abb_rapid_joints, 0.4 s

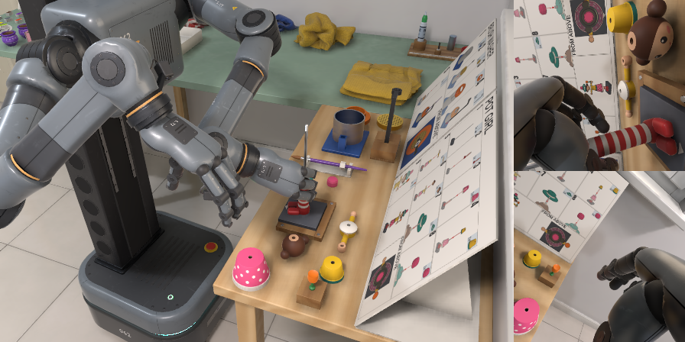R joints 16 62 12 129 60 -99 32, 507 -351 238, 0 0 -100, 100 0 0, 96, tips 17 -13 122, 29 106 123, 6 107 125, -18 107 121. L joints 91 1 -96 74 43 -107 60, 565 -97 92, 18 80 -57, -98 21 0, 16, tips 17 -23 123, 25 -69 125, 6 -44 75, -13 -40 67. Torso joints 514. Base. Camera 836 -779 680, -39 70 -60, 88 47 -3
T_ROB_R: MoveAbsJ [16.2,61.6,12.4,128.9,60.4,-98.9,32.4], vmax, fine, tool0;
T_ROB_R: g_MoveTo 96.0;
T_ROB_R: Set_thumb [16.8,-12.7,121.9];
T_ROB_R: Set_index [29.1,106.0,123.5];
T_ROB_R: Set_middle [5.6,107.0,124.6];
T_ROB_R: Set_ring [-18.0,106.8,121.1];
T_ROB_L: MoveAbsJ [90.6,1.0,-95.7,73.7,42.5,-107.1,60.2], vmax, fine, tool0;
T_ROB_L: g_MoveTo 16.1;
T_ROB_L: Set_thumb [16.6,-23.5,123.3];
T_ROB_L: Set_index [25.5,-68.6,125.0];
T_ROB_L: Set_middle [5.6,-43.5,74.7];
T_ROB_L: Set_ring [-13.1,-40.2,67.0];
Set_torso [513.6];
Set_base [0.0,0.0,0.0];

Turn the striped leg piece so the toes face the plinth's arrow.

T_ROB_R: MoveAbsJ [16.3,61.7,12.3,128.9,60.4,-99.0,32.4], vmax, fine, tool0;
T_ROB_L: MoveAbsJ [90.4,1.6,-95.6,74.3,42.4,-107.3,60.2], vmax, fine, tool0;
T_ROB_L: g_MoveTo 7.2;
T_ROB_L: Set_thumb [16.7,-29.1,123.3];
T_ROB_L: Set_index [24.2,-60.2,125.1];
T_ROB_L: Set_middle [5.6,-43.8,74.5];
T_ROB_L: Set_ring [-13.1,-40.1,67.4];
Set_base [0.2,0.0,0.0];
